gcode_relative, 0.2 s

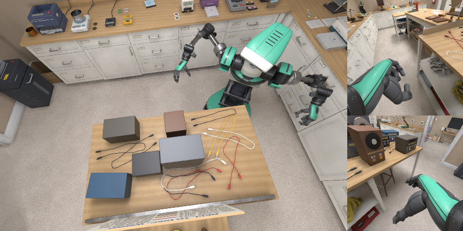R 407 -456 107, 29 39 -88, 82 -57 1, 96, tips 15 -12 123, 21 106 124, 4 106 125, -13 107 122, -28 104 102. L 398 396 97, 27 -40 -88, -82 -57 0, 14, tips 18 -26 107, 17 -67 108, 7 -43 74, -10 -41 66, -22 -39 59. Base. Camera 1132 -115 1110, -36 -24 -90, -45 89 -5

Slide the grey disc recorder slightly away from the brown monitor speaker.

T2 G91 G1 X0.0 Y0.0 Z0.0 A0.0 B0.0 C0.0 S13.9
M100 (base) 8.8 -58.9 5.4
